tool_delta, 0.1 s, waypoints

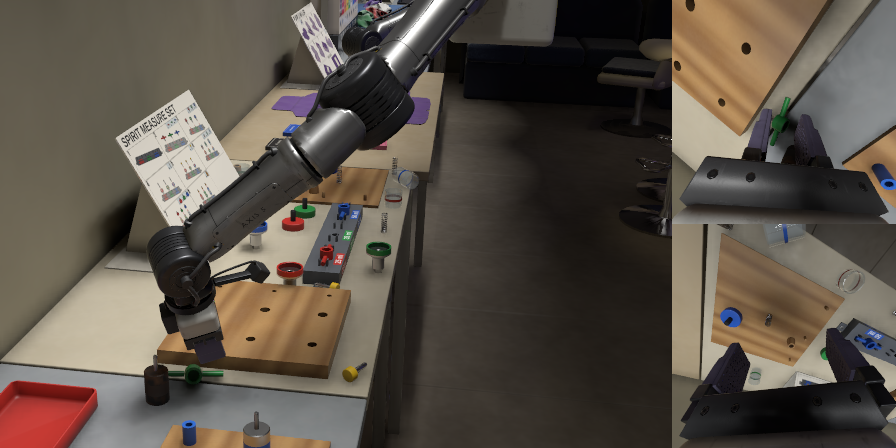R 69 514 2051, 0 100 0, 45 0 -89, 94. L -173 627 1125, 15 91 38, 28 33 -90, 31. Base. Camera 701, 1 36 93, 100 -2 0

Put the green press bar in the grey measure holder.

R499499500 L499500502502499498500 B500500500
